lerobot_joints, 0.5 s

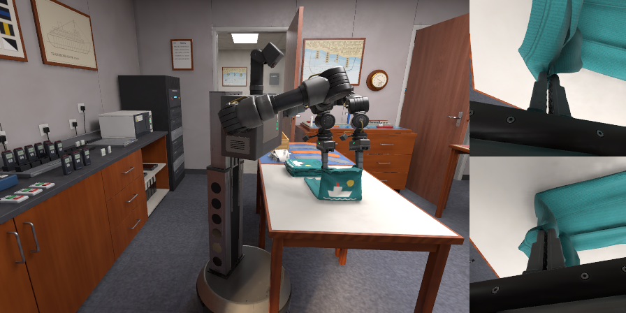R joints 112 -16 -102 106 -72 12 5, 378 78 167, 11 -4 -99, -44 90 -8, 2. L joints 106 32 -106 111 -63 5 17, 521 151 166, 12 -25 -96, -43 86 -27, 5. Torso joints 695. Base. Camera 514 -1072 509, -46 85 -27, 88 48 0
{"right_j1.pos": 112.1, "right_j2.pos": -15.7, "right_j3.pos": -102.0, "right_j4.pos": 105.7, "right_j5.pos": -72.1, "right_j6.pos": 11.6, "right_j7.pos": 4.9, "right_grip.pos": 2, "left_j1.pos": 105.6, "left_j2.pos": 32.0, "left_j3.pos": -106.0, "left_j4.pos": 111.5, "left_j5.pos": -62.7, "left_j6.pos": 5.1, "left_j7.pos": 17.1, "left_grip.pos": 4, "t1.pos": 694.7, "forward.pos": 0.0, "left.pos": 0.0, "turn_left.pos": 0.0}

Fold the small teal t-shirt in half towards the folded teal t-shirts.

{"right_j1.pos": 111.7, "right_j2.pos": -12.5, "right_j3.pos": -102.1, "right_j4.pos": 109.2, "right_j5.pos": -72.6, "right_j6.pos": 10.7, "right_j7.pos": 8.3, "right_grip.pos": 4, "left_j1.pos": 104.9, "left_j2.pos": 27.6, "left_j3.pos": -105.2, "left_j4.pos": 107.8, "left_j5.pos": -62.3, "left_j6.pos": 6.3, "left_j7.pos": 14.9, "left_grip.pos": 3, "t1.pos": 694.8, "forward.pos": 0.0, "left.pos": 0.0, "turn_left.pos": 3.9}
